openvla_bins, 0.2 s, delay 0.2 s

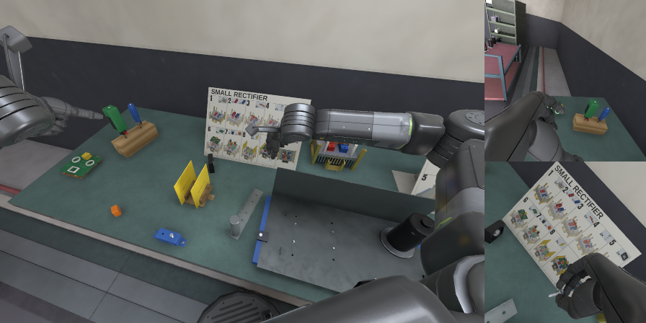R 103 -27 640, 0 69 73, -7 -72 69, 4, tips 15 36 124, 24 57 125, 6 52 126, -10 40 64, -22 40 58. L -392 -113 451, 13 -11 99, 99 11 -11, 53, tips 15 1 125, 15 -92 126, 6 -43 72, -10 -40 64, -21 -39 58. Base. Head -16 47. Camera 633, 0 -68 -73

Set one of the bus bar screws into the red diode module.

161 113 139 128 140 138 2 128 128 128 128 128 128 128 128 128 128 128 128 128 128 128 128 128 128 128 128 128 142 128 128 128 128 128 128 128 128 128 128 128 128 128 128 128 128 128 128 128 128
